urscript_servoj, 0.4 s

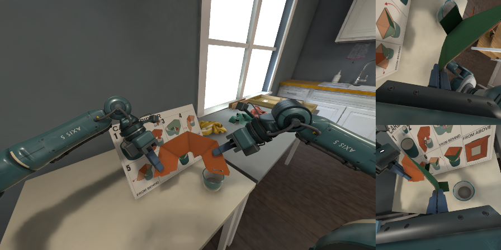R joints 45 75 -24 133 -84 69 28, 395 -201 1025, 43 56 -71, 51 -80 -32, 1. L joints 83 21 -69 89 -71 91 11, 420 -16 985, -29 -41 -86, -79 -41 46, 1. Torso joints 329. Base. Camera 117 -25 1285, 85 -24 -46, -27 -96 0
servoj([0.7854, 1.3034, -0.4245, 2.3235, -1.4604, 1.1987, 0.4901]) # right
rq_move(253) # right
servoj([1.4508, 0.3667, -1.2121, 1.5535, -1.2461, 1.5934, 0.1914]) # left
rq_move(252) # left
set_torso([0.329])
set_base([0.000, 0.000, 0.0000])

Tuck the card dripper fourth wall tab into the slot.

servoj([0.7960, 1.3311, -0.4390, 2.3695, -1.5256, 1.2134, 0.8405]) # right
rq_move(254) # right
servoj([1.4516, 0.3174, -1.2254, 1.5123, -1.1841, 1.5553, 0.4950]) # left
rq_move(254) # left
